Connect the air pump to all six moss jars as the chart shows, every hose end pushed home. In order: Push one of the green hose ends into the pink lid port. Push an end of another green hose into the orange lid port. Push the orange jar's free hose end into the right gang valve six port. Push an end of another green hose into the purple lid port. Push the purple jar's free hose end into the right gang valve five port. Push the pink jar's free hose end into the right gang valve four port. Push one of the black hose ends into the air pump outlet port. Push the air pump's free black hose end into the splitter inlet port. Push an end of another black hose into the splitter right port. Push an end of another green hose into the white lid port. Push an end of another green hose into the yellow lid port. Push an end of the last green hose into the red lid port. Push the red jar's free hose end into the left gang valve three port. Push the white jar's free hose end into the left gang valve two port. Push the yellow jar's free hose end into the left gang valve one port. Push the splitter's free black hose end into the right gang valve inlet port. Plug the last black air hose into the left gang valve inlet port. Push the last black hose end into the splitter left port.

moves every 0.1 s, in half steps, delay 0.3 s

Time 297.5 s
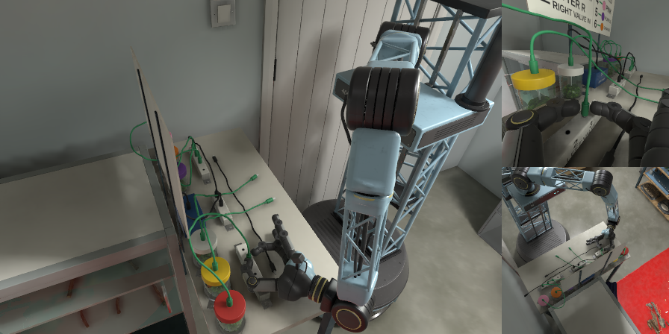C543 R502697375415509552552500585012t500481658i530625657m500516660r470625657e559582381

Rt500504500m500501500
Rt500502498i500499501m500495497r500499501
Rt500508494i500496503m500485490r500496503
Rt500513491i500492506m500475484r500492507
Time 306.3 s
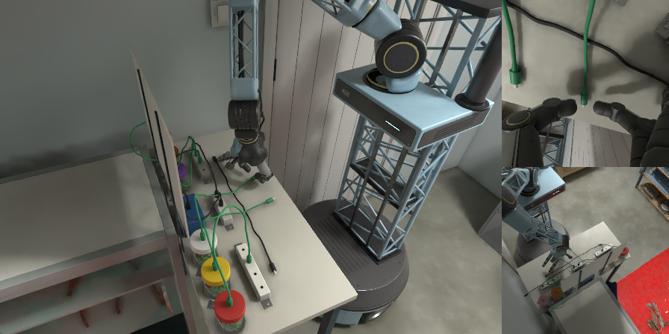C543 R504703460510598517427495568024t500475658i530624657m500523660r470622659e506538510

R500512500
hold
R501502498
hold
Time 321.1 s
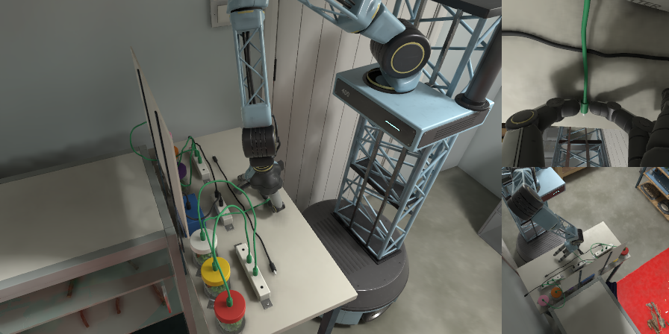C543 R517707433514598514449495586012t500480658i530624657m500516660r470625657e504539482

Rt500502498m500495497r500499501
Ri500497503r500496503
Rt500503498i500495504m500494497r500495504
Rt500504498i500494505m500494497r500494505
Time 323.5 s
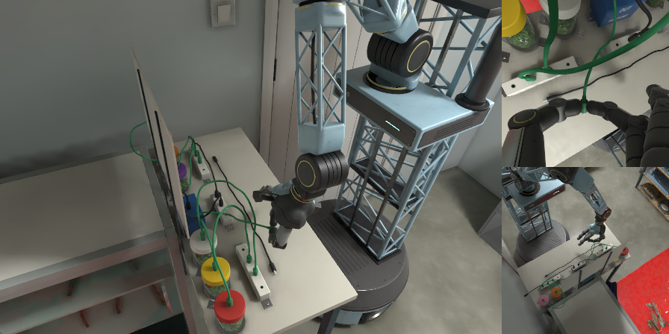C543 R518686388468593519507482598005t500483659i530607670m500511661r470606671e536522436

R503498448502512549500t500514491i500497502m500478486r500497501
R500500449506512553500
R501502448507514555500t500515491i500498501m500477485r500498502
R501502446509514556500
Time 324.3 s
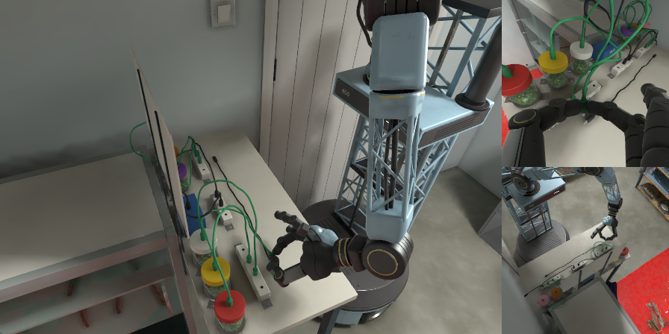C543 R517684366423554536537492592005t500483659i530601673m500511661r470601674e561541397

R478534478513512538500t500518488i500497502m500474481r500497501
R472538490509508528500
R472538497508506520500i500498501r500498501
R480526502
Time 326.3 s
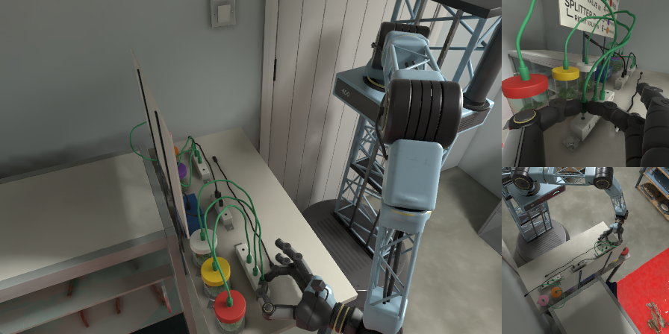C543 R511695357415510552553501585005t500483659i530595676m500511661r470595676e574585375

R499510502
R499508502
hold
R500504500
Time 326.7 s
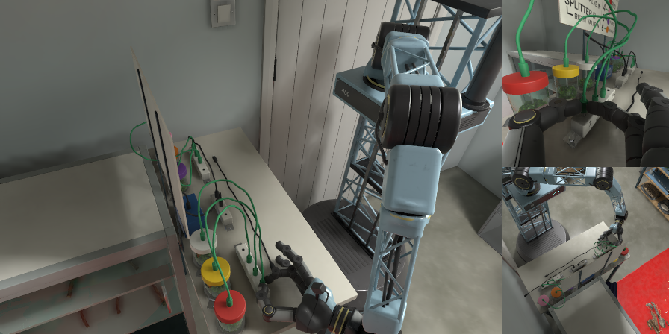C543 R511696357415509552553501585005t500483659i530595676m500511661r470595676e574587374

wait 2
R500508500
R500512500
R500514500
R500516500
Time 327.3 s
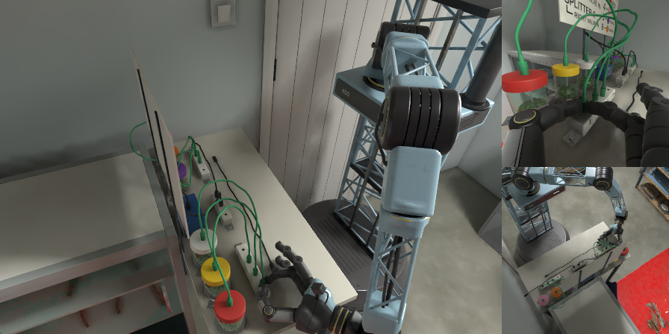C543 R511697357415509552553501585005t500483659i530595676m500511661r470595676e574588374

R503518499
R501518498
R500516500
R500514500
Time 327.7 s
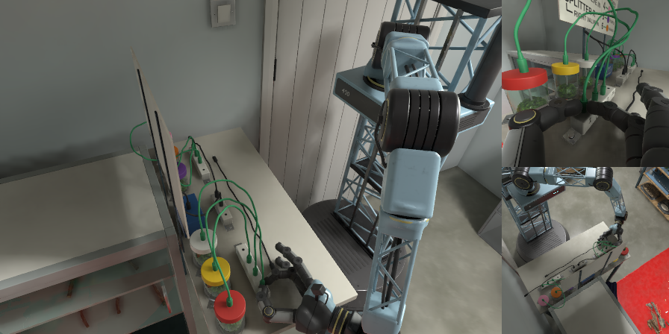C543 R511698357415509552553501585005t500483659i530595676m500511661r470595676e574590374

R500510500
hold
hold
R500502500t500510494m500486492
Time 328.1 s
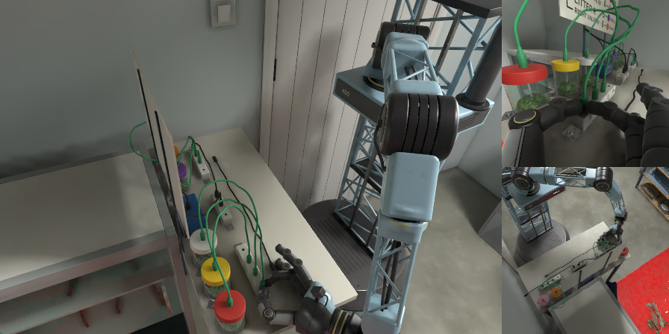C543 R511700357415509552553501585005t500483659i530595676m500511661r470595676e574591374

R499496502t500499500m500499500
Rm500501500
Rt500499500
Rt500499500m500502500
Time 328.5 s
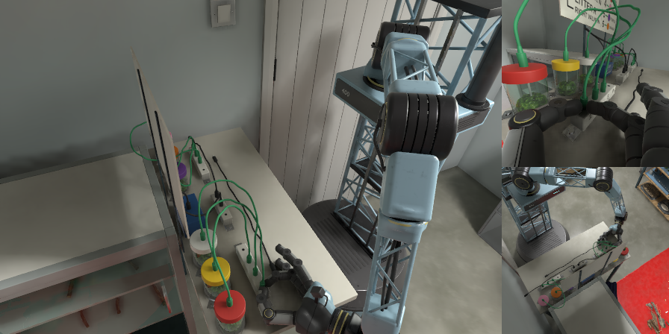C543 R511700357415509552553500585005t500483659i530595676m500511661r470595676e574591374

Rt500498500m500502500
Rt500495500i500502499m500505500r500502499
Rt500493499i500514492m500509499r500508496
Rt500494499i500520489m500509499r500523486
Rt500497499i500518489m500506500r500520488
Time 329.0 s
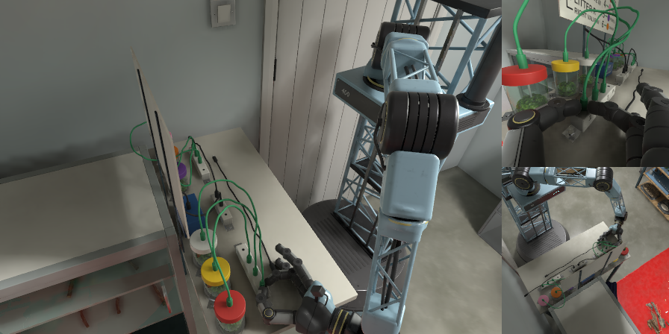C543 R511700357415509552553501585009t500481659i530595676m500513661r470595676e574590374

Ri500513491r500525481
Ri500511492m500501500r500514489
R500498500r500507494
R501498498i500505496
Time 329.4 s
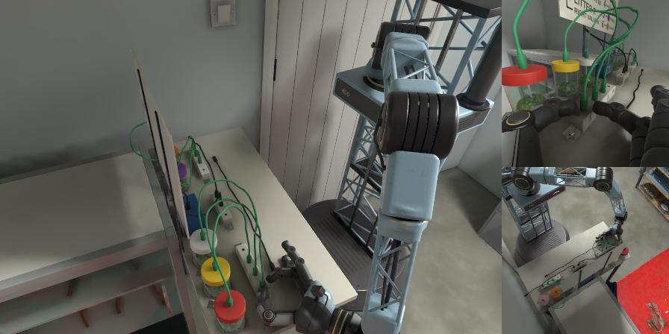C543 R511700357415509552553501585023t500475658i530614665m500522660r470615665e574590374

R503498499r500499501
R503500499i500501499
R513490500
R529472501499502497500
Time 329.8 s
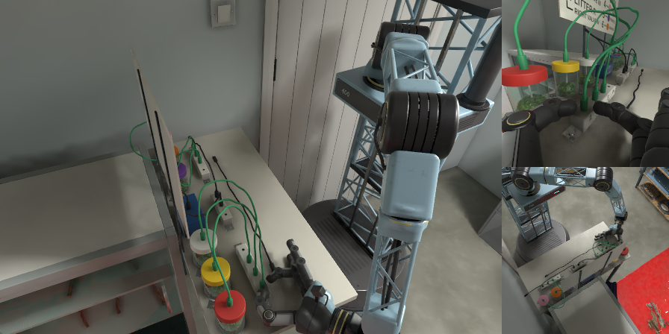C543 R511699357415509552553501585024t500475658i530624658m500522660r470625656e574590374

R541452516497504491500
R541434541494506485500
R527430570492508480500
R507438593489510475500
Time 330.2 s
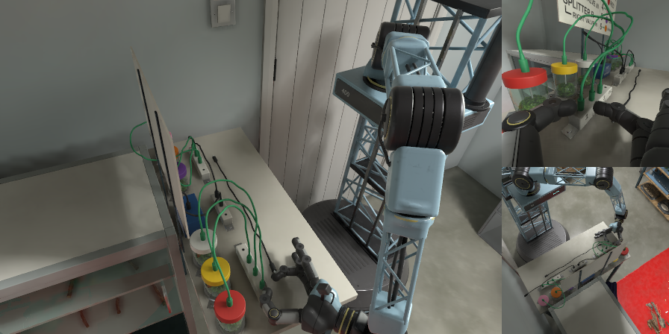C543 R515696357416510553553501585024t500475658i530625657m500522660r470625657e576588374

R490444606488512473500
R480448616486512472500
R478448621484512472500
R476450623484514472500
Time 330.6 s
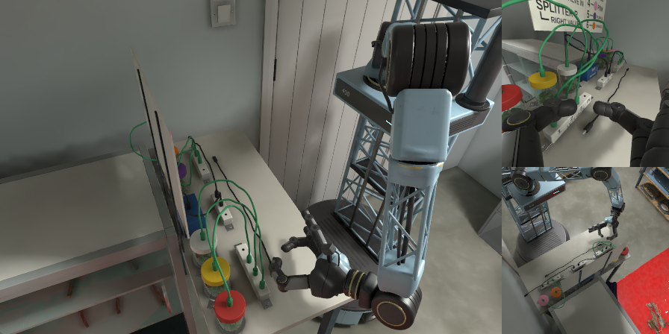C543 R520683372420526555556498583024t500475658i530625657m500522660r470625657e571564381

R473450624485514470500
R473452626485514470500
R469454629484516472500
R462464626482514473500
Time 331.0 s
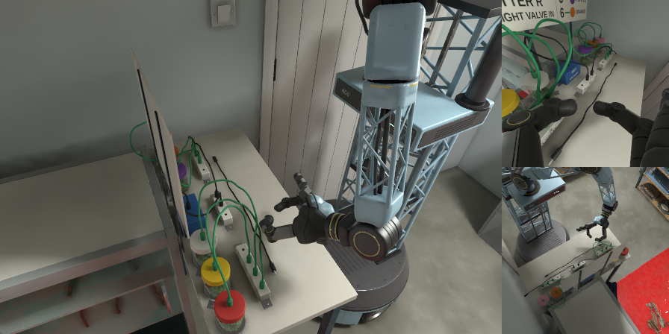C543 R516673396431546556561496579024t500475658i530625657m500522660r470625657e560538400

R451474623481512475500
R439490621480512478500
R429502618479512482500
R422514613478510484500
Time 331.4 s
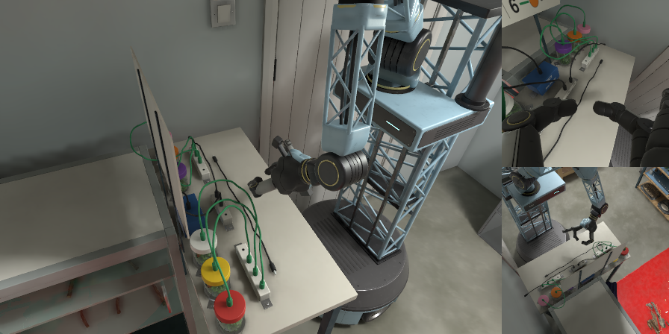C543 R509665421447565554567493574024t500475658i530625657m500522660r470625657e553516426

R419520610479506487500
R418524607479506489500
R416524607479506489500
R416524605479504489500
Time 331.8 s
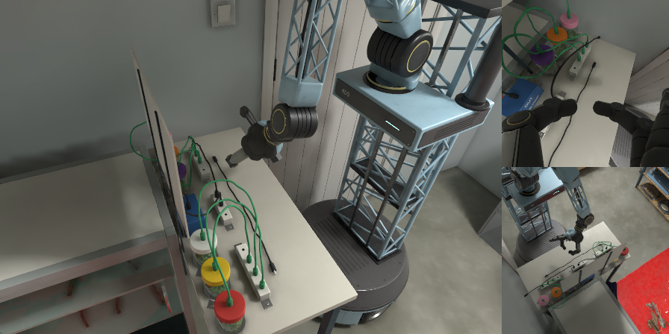C543 R494667445459578547571495570024t500475658i530625657m500522660r470625657e547506448

R417524603479504489500e463506578
R421524598478504490500e464510570
R427524594480504491500e466514556
R430528590480504491500e463520549
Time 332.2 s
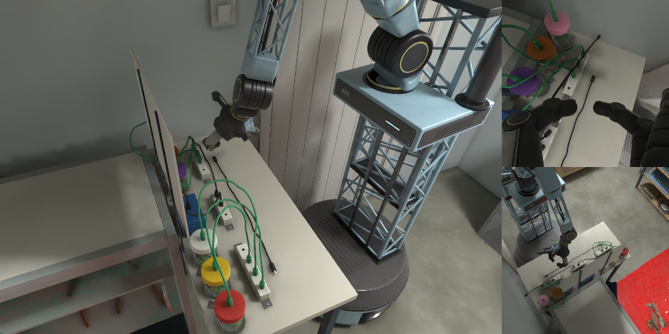C543 R477672466467587536574499568024t500475658i530625657m500522660r470625657e539506466

R432532585481502494500e456528555
R436536578483502494500e453532571
R448542567485502495500e451540578
R459544552489502496500e454542580
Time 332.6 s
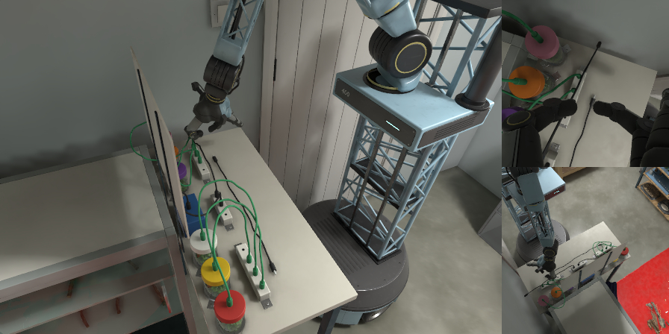C543 R462678485475594524576504565024t500475658i530625657m500522660r470625657e531509478

R471542537492500497500e463538568
R482532523494500498500
R492516510
hold
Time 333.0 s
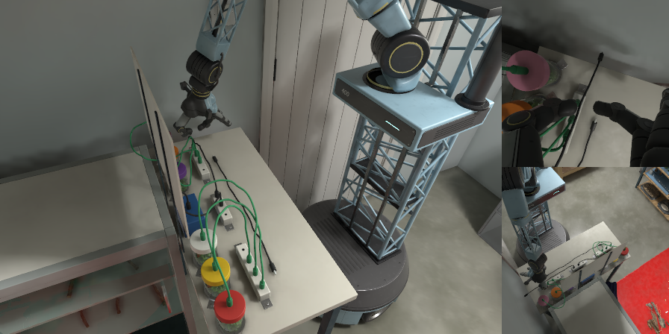C543 R451687498479596516577507563024t500475658i530625657m500522660r470625657e521517494

hold
R500500500
R500508500
R500526500
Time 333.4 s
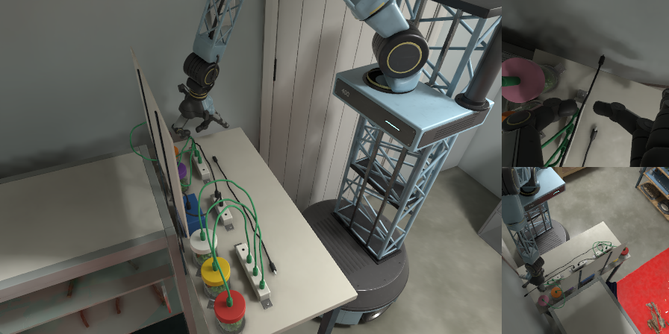C543 R450690500479597514577507563024t500475658i530625657m500522660r470625657e518521500

R501540498
R500542500
R500532500
R500520500501500503500
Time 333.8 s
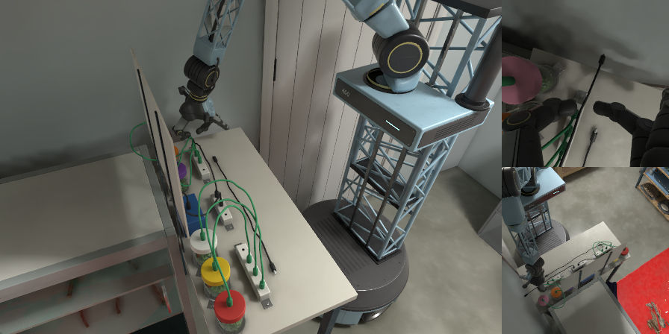C543 R450693500479597514577507563024t500475658i530625657m500522660r470625657e516522499

R500512500
hold
hold
hold
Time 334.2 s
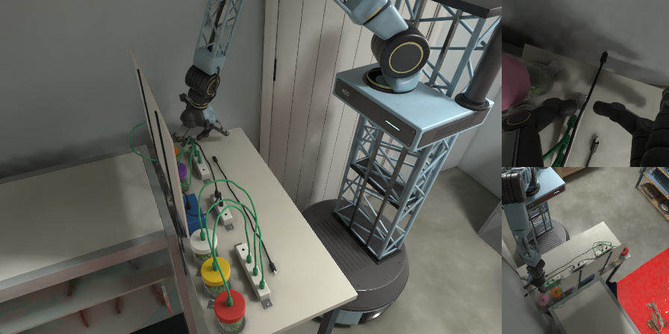C543 R450700500479597514577508563024t500475658i530625657m500522660r470625657e512527495

hold
hold
Rt500501500m500499500
Rt500505500m500496500
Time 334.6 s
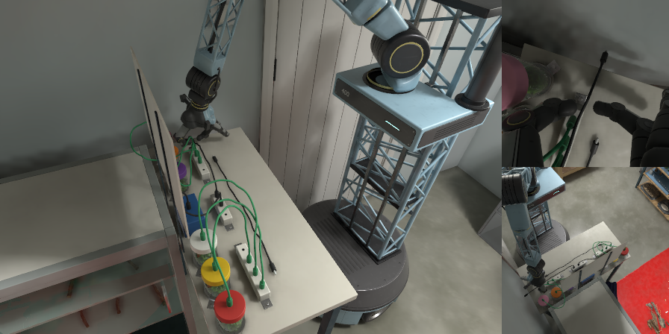C543 R450700500478597514577508563024t500475658i530625657m500522660r470625657e512527493

Rm500495500
Rt500504500m500495500
Rt500503500m500495500
Rt500503500m500495500
Rt500503500m500495500
Rt500504500m500495500
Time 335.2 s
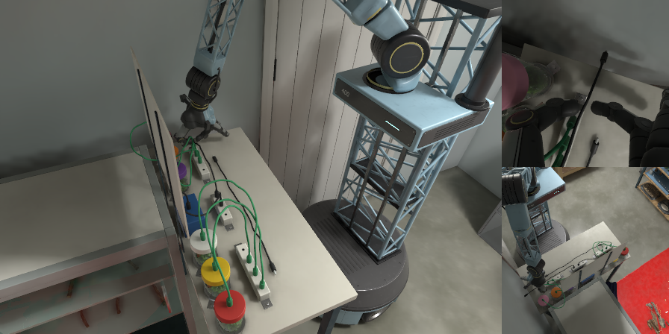C543 R450700500478597514577508563015t500479658i530625657m500518660r470625657e512527493

Rt500504500m500495500
Rt500504500m500495500
Rt500505500m500495500
Rt500505499m500494499
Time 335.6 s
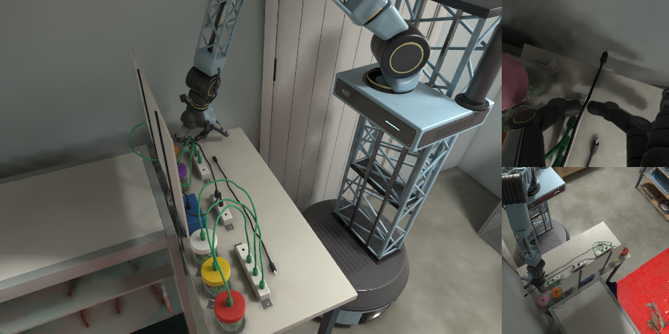C543 R450700500478597514577508563007t500482658i530625657m500512660r470625657e512527493

Rt500505499m500494499
Rt500502498m500495497
Rt500509494i500495504m500485490r500495504
Rt500515490i500493506m500476483r500493506
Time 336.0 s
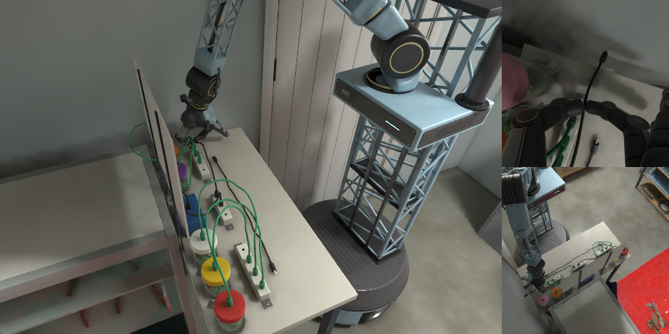C543 R450700500478597514577508563000t500486659i530625657m500509661r470625657e512527493

Rt500518488i500493506m500473480r500493506
Ri500492506r500492506
Ri500492506r500492506
Ri500492506r500492506
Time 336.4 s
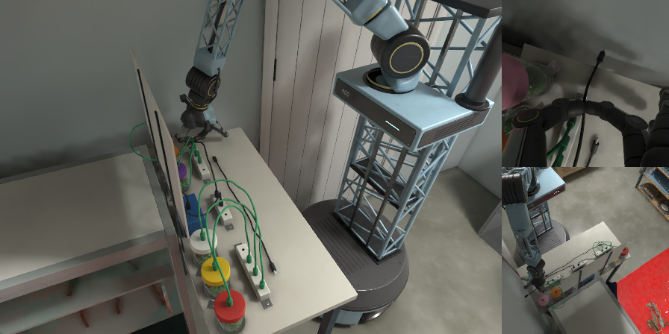C543 R450700500478597514577508563000t500487658i530621660m500506660r470621660e512527493

Ri500492505r500492505
Ri500492505r500492505
Ri500493504r500492505
R501500498i500492504r500492505
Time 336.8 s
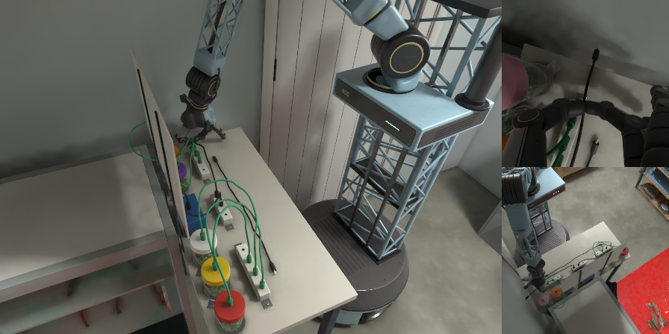C543 R450700500478597514577508563000t500488658i530612667m500506660r470612667e512527493

Rr500493504
Ri500495503r500496502
Ri500495502
Rr500498500
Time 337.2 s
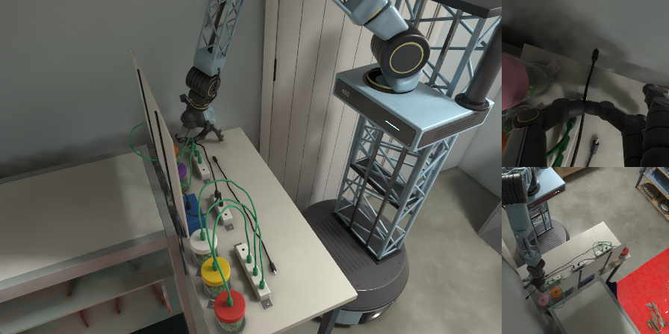C543 R450700500478597514577508563000t500488658i530602673m500506660r470602673e512527493

Rr500498501
R503492499r500497501
R506474500
R513456500499502497500
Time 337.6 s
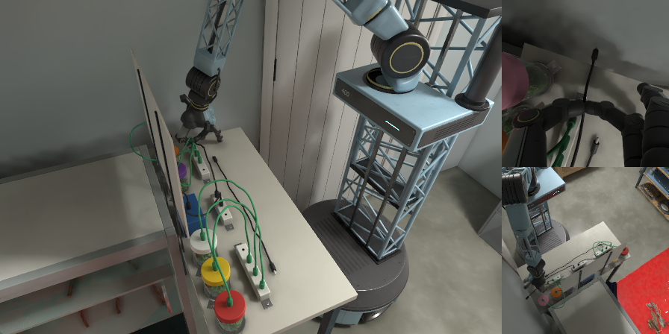C543 R450700500478597514577508563000t500488658i530595676m500506660r470598675e512527493

R523444501499504496500
R528444503498506493500
R533452503497508489500
R535464503498512487500
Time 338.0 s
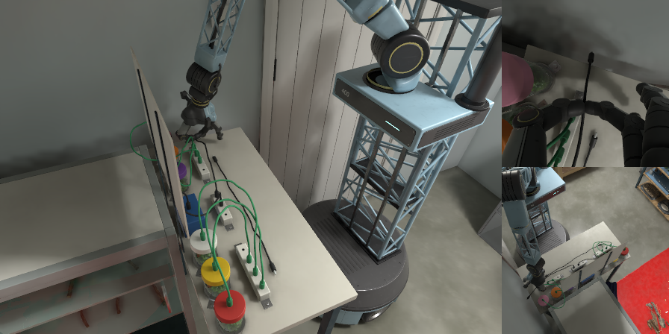C543 R451695499479597514577508563000t500488658i530595676m500506660r470595676e515523496

R530476504498510487500
R521484501499508491500
R511492499
R503498499499502497500
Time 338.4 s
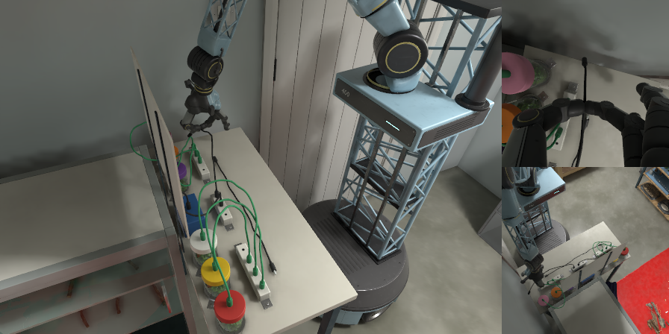C543 R458685500486598515581503558000t500488658i530595676m500506660r470595676e522516505

hold
hold
hold
hold
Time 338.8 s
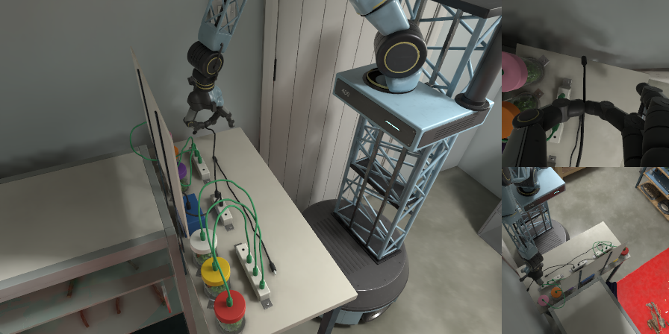C543 R461683500490598514583500555000t500488658i530595676m500507660r470595676e524515508

hold
R520502504499508497500
R542506506497516497500
R563512508494524494500
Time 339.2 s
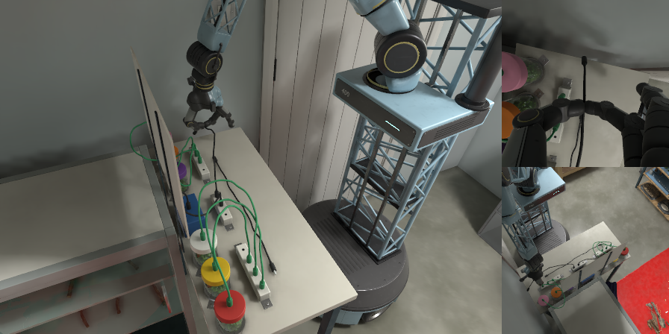C543 R460683500491599514584500555000t500488658i530595676m500507660r470595676e524515509

R571520507492528493500e506496506
R576534506492530493500
R574548499492528493500
R561556495494522494500
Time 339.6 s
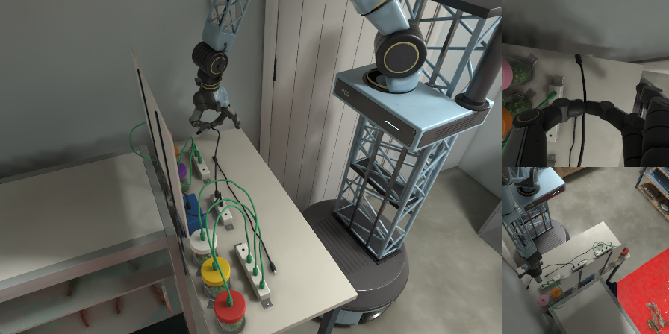C543 R468684501494599513589499546000t500488658i530595676m500507660r470595676e525514510

R541556491496516494500
R525548487497510497500
R517540487497506497500
R509522492
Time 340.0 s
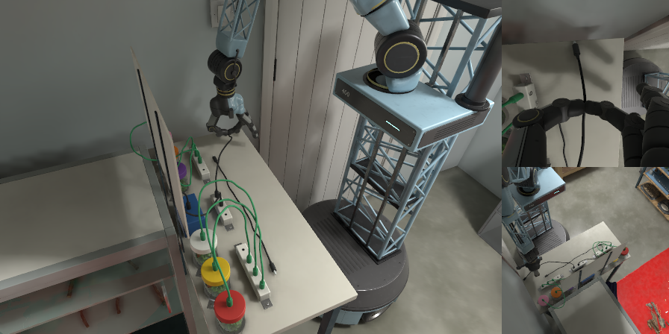C543 R483693502501600508596497528000t500488658i530595676m500507660r470595676e523517510

hold
hold
hold
hold
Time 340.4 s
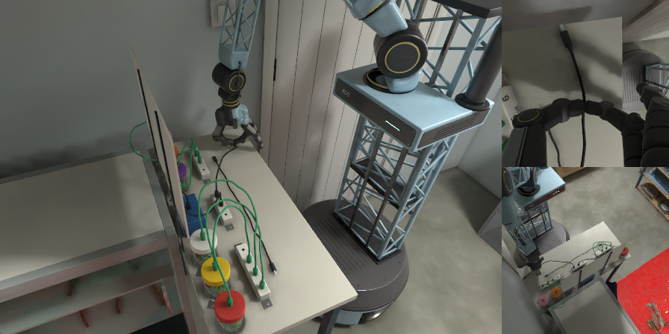C543 R487702499503600506597495523000t500488658i530595676m500507660r470595676e517522508

hold
R500500500
hold
hold
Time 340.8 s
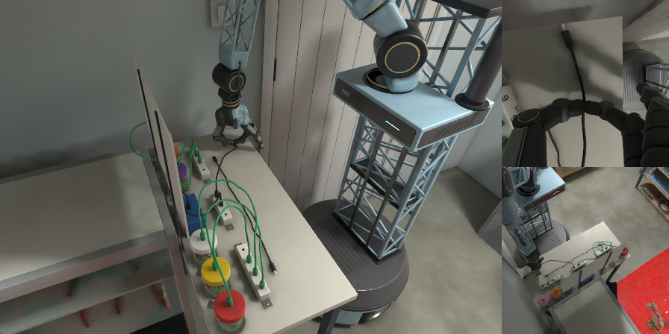C543 R487701499503600506597495523000t500488658i530595676m500507660r470595676e517522508

hold
hold
hold
R508484503500506500500
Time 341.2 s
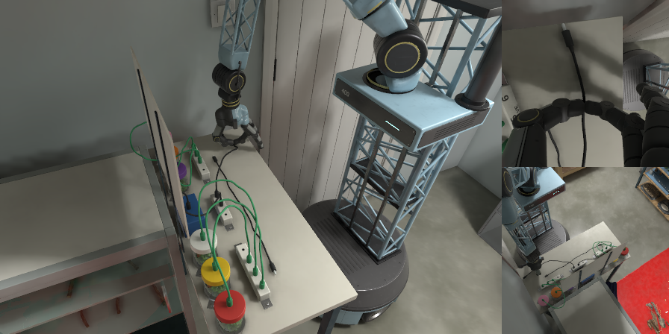C543 R487702499503600506597495523000t500488658i530595676m500507660r470595676e517522508

R516470503500512500500
R523468508499518502500
R527480509500522500500
R524502510500520500500e505496504
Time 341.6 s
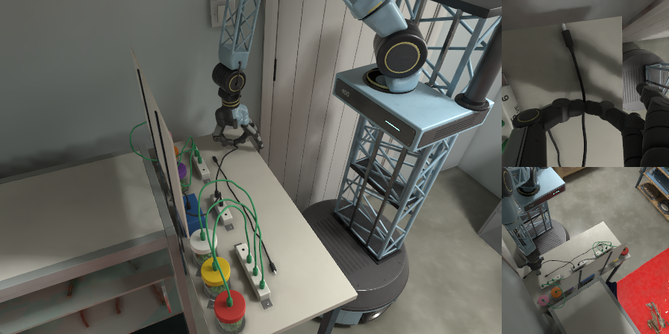C543 R487701499504600506597495522000t500488658i530595676m500507660r470595676e518521508

R520520509500516500500e489510501
R515530507500510500500e479520495
R509530503501506498500
R504518501
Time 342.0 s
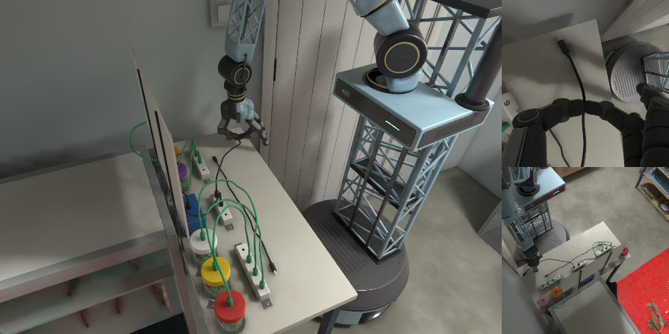C543 R492696501503600505600496508000t500488658i530595676m500507660r470595676e522517509

R502506501
hold
hold
hold
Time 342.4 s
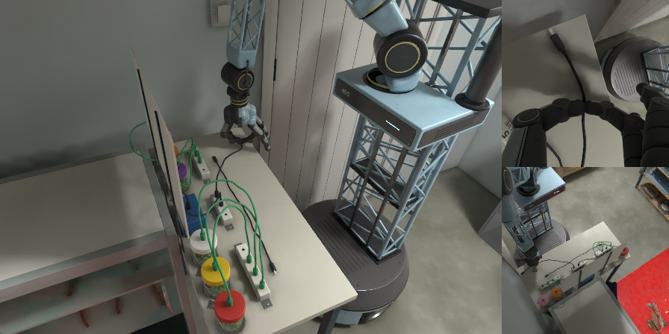C543 R494702502505600505600495503000t500488658i530595676m500507660r470595676e518521508

hold
Rt500516489i500502499m500476482r500502499
R500498500t500506494i500513494m500490491r500513493
R500496500t500493499i500522487m500508498r500517491
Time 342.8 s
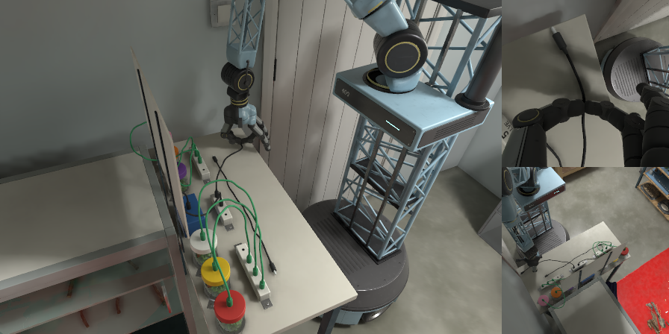C543 R494702502504600505600495503000t500488658i530595676m500507660r470595676e518521508

R500492500t500488499m500515499r500522486
R503472499500492500500t500486501i500516489m500517501r500518487
R501452498499482497500t500491501i500512491m500511502r500513490
R501444498500468494500t500497501m500504501r500507494
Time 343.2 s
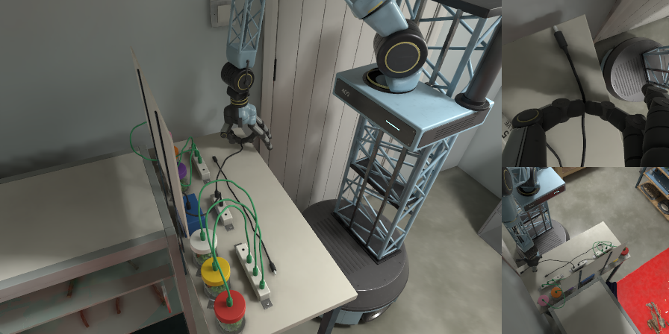C543 R494702502504600505600495503000t500487657i530607670m500508659r470605671e519520508

R501450496499458489500
R501464492500450487500m500499500
R501476492502446488500
R500484494502444488500
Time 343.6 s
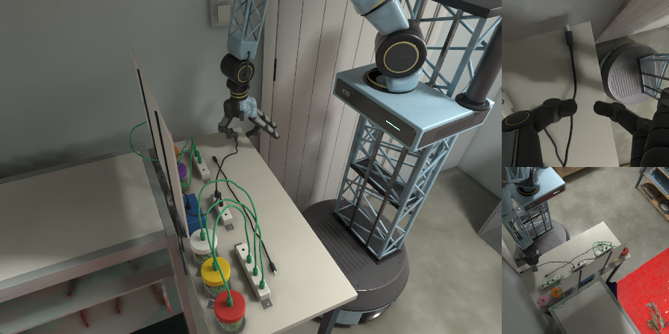C543 R494693502505600506599494515025t500475658i530624657m500523660r470624658e525515513

R501488492504442489500e500502500
R503488492506444489500e499500491
R501488490506444489500e498498487
R501486492508444490500e499496485
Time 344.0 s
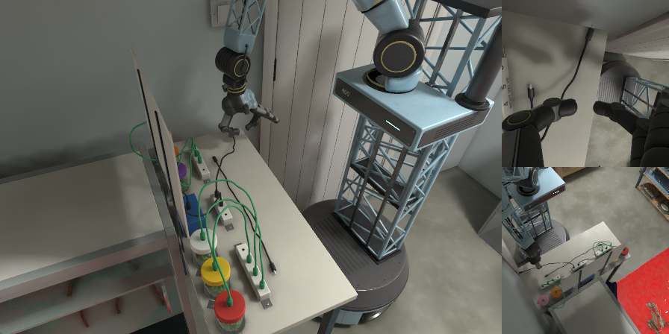C543 R495687500511599510585486551024t500475658i530624658m500522660r470624657e528513518

R502488494509444492500
R503486491509444492500
R503486491511444493500
R503488492510444495500
